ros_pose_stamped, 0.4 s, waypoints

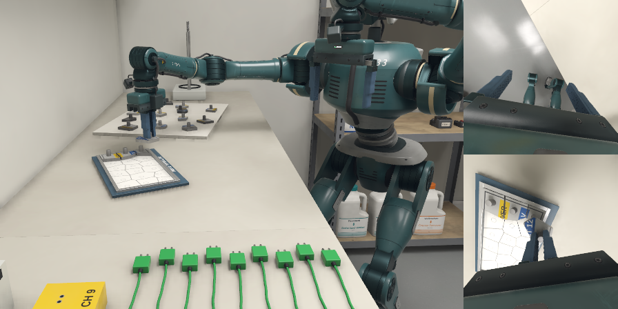R 581 -395 74, -2 0 -100, -98 -19 2, 11. L 481 129 226, 0 0 -100, 0 -100 0, 110. Base. Camera 1292 534 391, -72 -62 -31, -66 75 0
right_pose: {position: {x: 0.5811, y: -0.3951, z: 0.0743}, orientation: {x: 0.770, y: -0.638, z: -0.006, w: 0.006}}
right_gripper: {position: 0.0111}
left_pose: {position: {x: 0.4806, y: 0.1292, z: 0.2258}, orientation: {x: -1.000, y: 0.000, z: -0.001, w: 0.000}}
left_gripper: {position: 0.1100}
base: {forward: 0.0000, left: 0.0000, turn_left: 0.000}

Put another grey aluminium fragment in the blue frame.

right_pose: {position: {x: 0.6125, y: -0.3798, z: 0.0615}, orientation: {x: 0.698, y: -0.716, z: -0.005, w: 0.004}}
right_gripper: {position: 0.0000}
left_pose: {position: {x: 0.4806, y: 0.1292, z: 0.2257}, orientation: {x: -1.000, y: 0.000, z: 0.000, w: 0.000}}
base: {forward: -0.0002, left: 0.0001, turn_left: 0.000}
